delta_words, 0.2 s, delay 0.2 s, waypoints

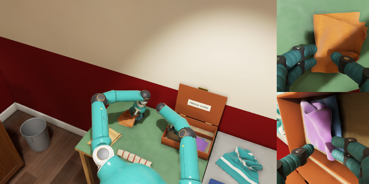R 305 1260 1015, 67 69 -27, -63 72 29, 26, tips 0 -22 145, 12 21 146, -12 21 146. L -18 1279 1180, -27 95 13, -86 -30 41, 21, tips 0 21 145, 12 -17 146, -12 -17 146. Base. Camera 1336, 0 66 75, 100 0 0

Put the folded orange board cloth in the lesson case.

R right 0 close 1t500499500i500500500m500501500 L down 18 tipaway 0 close 6t500494499i500503499m500503499 B500500500
